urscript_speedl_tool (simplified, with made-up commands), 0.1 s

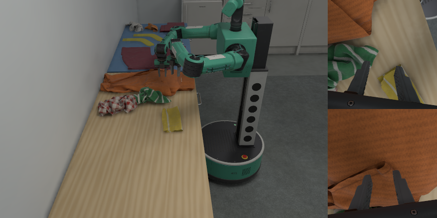R -39 1016 1937, 1 100 0, 100 -1 -5, 35. L 52 906 1742, -1 100 1, 78 1 -63, 41. Base. Camera 1896, -2 57 82, 100 3 0

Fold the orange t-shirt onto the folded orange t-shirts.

right: speedl(in_tool([-0.016, -0.004, 0.060, -0.03, 0.05, -0.29]), a=5)
right: rq_move(175)
left: speedl(in_tool([-0.025, 0.063, 0.007, 0.01, 0.00, -0.35]), a=5)
left: rq_move(161)
set_base([0.000, 0.000, 0.00])
